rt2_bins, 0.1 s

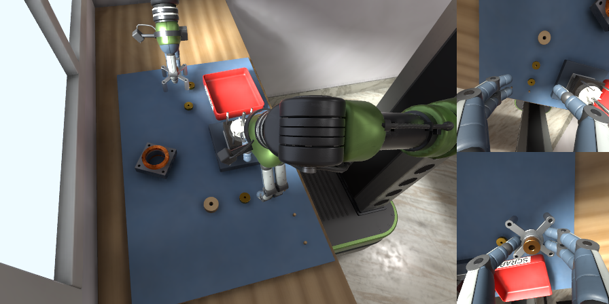R 605 -231 81, 0 0 -100, -9 -100 0, 37, tips 0 -27 145, 12 27 146, -12 27 146. L 492 161 153, 1 0 -100, 16 -99 0, 65, tips 0 42 145, 12 -41 146, -12 -40 146. Base. Camera 630 395 637, -17 -51 -84, -97 24 4

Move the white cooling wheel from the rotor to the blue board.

0 128 128 128 128 128 128 211 128 128 128 128 128 128 128 128 128 124 130 129 128 128 120 122 128 128 128 128 128 128 128 128 128 128 128 128
